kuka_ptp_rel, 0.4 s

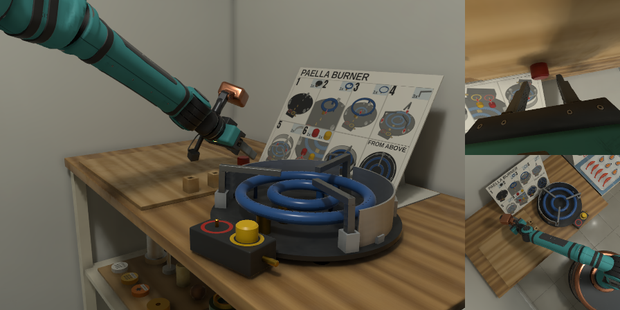R joints -37 18 101 -56 16 66, 813 499 47, 75 27 -60, -34 94 0, 54. Camera 349 -535 327, 37 89 -25, 92 -39 0

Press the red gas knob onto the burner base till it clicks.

PTP_REL {A1 -0.01, A2 0.43, A3 0.73, A4 -3.58, A5 -0.58, A6 3.73}
